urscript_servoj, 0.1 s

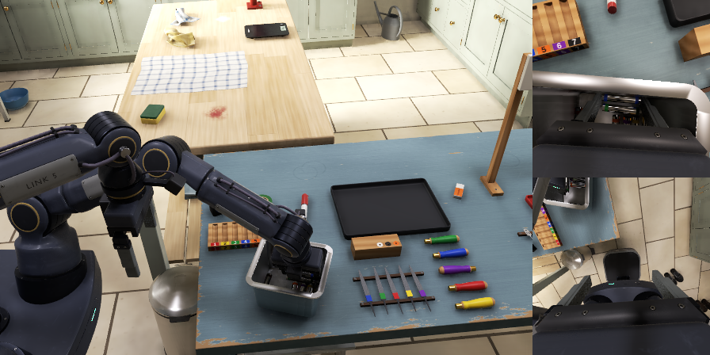R joints -52 21 -13 82 -11 90 40, 377 -17 324, 0 0 -100, 0 -100 0, 110. L joints -7 68 6 50 -51 72 -73, 661 186 22, 8 37 -93, 97 -23 0, 70. Torso joints 529. Camera 652 -604 928, -6 79 -61, 100 5 -4
servoj([-0.9061, 0.3732, -0.2309, 1.4309, -0.1869, 1.5709, 0.7025]) # right
rq_move(0) # right
servoj([-0.1177, 1.1917, 0.1107, 0.8803, -0.8925, 1.2642, -1.2817]) # left
rq_move(93) # left
set_torso([0.529])

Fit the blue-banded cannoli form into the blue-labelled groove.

servoj([-0.1198, 1.1857, 0.1127, 0.8833, -0.8927, 1.2664, -1.2898]) # left
rq_move(102) # left
